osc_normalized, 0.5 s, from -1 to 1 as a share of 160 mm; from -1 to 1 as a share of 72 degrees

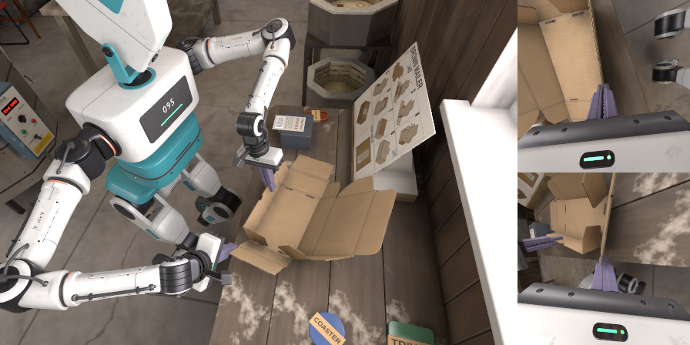R 426 -204 825, 1 64 -77, 0 -77 -64, 0. L 431 38 815, 18 0 -98, -98 0 -18, 2. Base. Camera 716 -472 1634, -33 52 -79, 89 45 -7

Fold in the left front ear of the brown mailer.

[-0.152, 0.075, 0.180, -0.185, -0.213, 0.301, 0.64, 0.000, 0.000, 0.000, 0.000, 0.000, 0.000, 1.00, 0.000, 0.000, 0.000]
